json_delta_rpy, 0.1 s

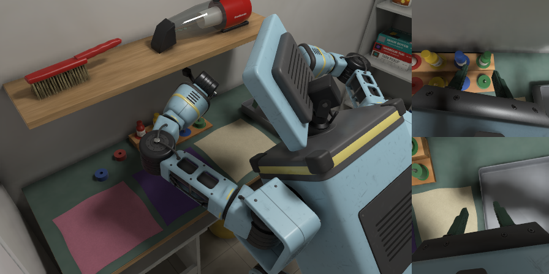R 542 -186 114, 31 3 -95, 9 -100 0, 57. L 693 42 125, 62 -15 -77, -23 -97 0, 55. Base. Camera -160 636 881, 59 -46 -67, -62 -78 -1

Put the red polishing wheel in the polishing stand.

{"left": {"position": {"x": -1.7, "y": 21.2, "z": -2.2}, "rotation": {"roll": 0.2, "pitch": 0.7, "yaw": 1.1}, "grip": 0.53}}
